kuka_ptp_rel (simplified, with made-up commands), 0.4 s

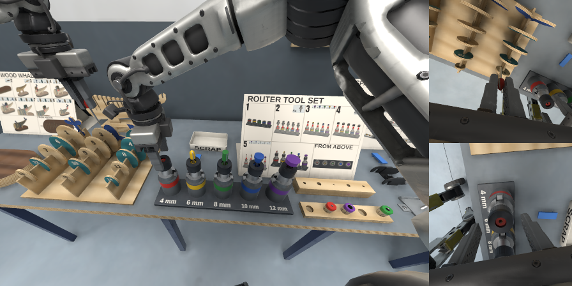R joints 124 -7 -123 80 -46 66 164, 420 69 173, 0 0 -100, 99 -12 0, 62. L joints 111 33 -96 62 -77 103 -155, 547 244 287, 0 0 -100, -8 -100 0, 10. Torso joints 432. Base. Camera 122 -18 462, 73 -16 -66, -21 -98 0

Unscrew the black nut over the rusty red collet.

R: PTP_REL {A1 -1.71, A2 -0.78, A3 -1.47, A4 0.39, A5 -0.97, A6 -2.36, A7 1.13}
L: PTP_REL {A1 0.01, A2 0.04, A3 0.00, A4 0.07, A5 0.00, A6 -0.01, A7 0.03}
L: GRIP(0.0)
